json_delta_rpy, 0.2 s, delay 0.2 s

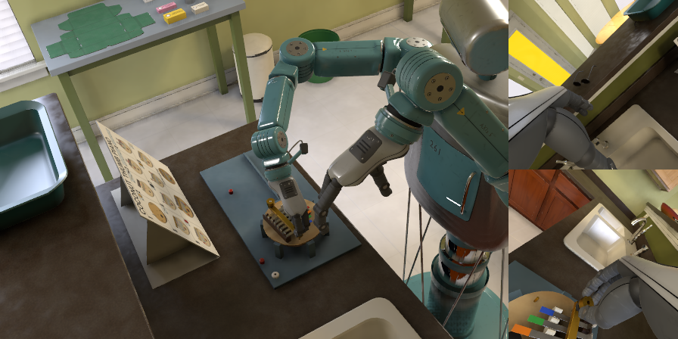R 509 -82 122, 0 0 -100, 15 99 0, 12, tips 15 32 125, 24 60 126, 6 60 125. L 564 240 525, 0 0 -100, -100 0 0, 96, tips 15 12 123, 21 -106 124, 4 -106 125. Base. Camera 876 701 1137, -25 -69 -68, -89 44 -13

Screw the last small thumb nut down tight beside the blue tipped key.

{"right": {"position": {"x": -0.3, "y": 0.0, "z": -0.3}, "grip": 0.00}}
